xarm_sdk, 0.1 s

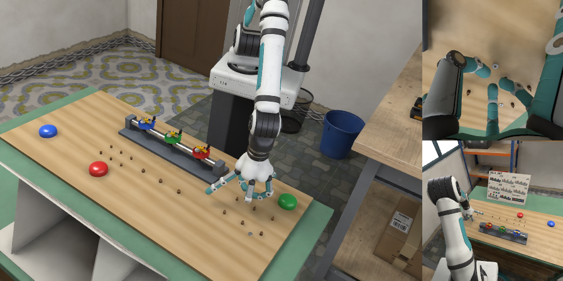R 566 178 42, 0 0 -100, 70 72 0, 21, tips 0 -19 133, 112 -37 129, 11 15 132, -10 15 133, -113 -37 129. Base. Camera 1397 268 812, -78 -21 -58, -34 93 12
arm.set_servo_cartesian([565.9, 178.4, 42.3, -179.9, 0.0, 135.9])
arm.set_gripper_position(111)
arm.move_thumb(0.0, -18.6, 132.6)
arm.move_index(112.5, -36.7, 129.3)
arm.move_middle(10.7, 14.8, 132.4)
arm.move_ring(-10.4, 14.9, 132.9)
arm.move_little(-112.9, -36.8, 129.1)
base.move(0.0, 0.0, 0.0)

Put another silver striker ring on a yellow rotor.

arm.set_servo_cartesian([562.0, 181.0, 27.5, -179.9, 0.0, 135.9])
arm.set_gripper_position(112)
arm.move_thumb(0.0, -18.9, 132.6)
arm.move_index(112.5, -36.8, 129.2)
arm.move_middle(10.8, 15.2, 132.4)
arm.move_ring(-10.6, 15.3, 133.0)
arm.move_little(-113.0, -36.9, 129.4)
base.move(0.0, 0.1, 0.0)
